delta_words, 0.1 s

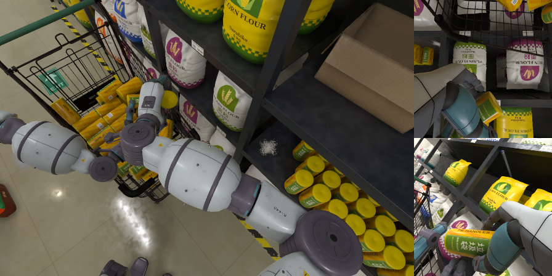R -147 590 449, 11 81 58, 7 -59 81, 52, tips 21 22 153, 30 95 154, 6 94 154. L -207 642 446, 21 -52 83, -70 -67 -25, 91, tips 22 -2 153, 29 -114 155, 5 -113 154. Base. Camera 1675, 1 89 46, 100 -2 0

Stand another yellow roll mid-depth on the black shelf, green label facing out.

R right 55 up 10 near 23 tipnear 6 cw 2 tipright 5 close 15t503523496i499487498m500494499 L left 5 down 42 near 34 tipnear 7 ccw 3 tipright 4 close 1t500499500i500500500m500500500 B500500500
